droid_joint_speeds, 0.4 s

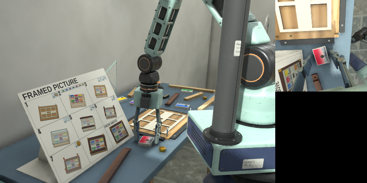R joints -34 37 6 125 -9 19 71, 327 242 27, -1 1 -100, -41 -91 0, 63. Torso joints 384. Base. Camera -696 421 516, 95 -13 -29, -13 -99 2

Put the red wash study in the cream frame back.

[0.00, 0.00, -0.01, 0.00, 0.01, 0.00, 0.01, 0.74, 0.000, 0.000, 0.000, 0.000]
